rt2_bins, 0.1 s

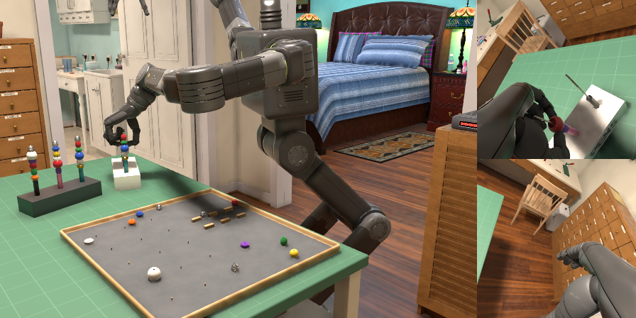R 417 -371 478, 0 0 -100, 100 0 0, 96, tips 15 -12 123, 21 106 124, 4 106 125, -13 107 122, -28 104 102. L 479 51 96, 0 0 -100, -94 34 1, 8, tips 18 -29 107, 18 -62 108, 7 -43 68, -10 -41 60, -21 -41 55. Base. Camera 479 1350 423, -24 -93 -28, -97 26 -1

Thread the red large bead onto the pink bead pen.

0 128 128 128 128 128 128 0 128 128 128 128 128 128 128 128 128 128 128 128 128 128 128 128 128 127 128 128 128 238 128 128 128 128 128 128 128 128 128 128 128 128 128 128 128 128 128 128
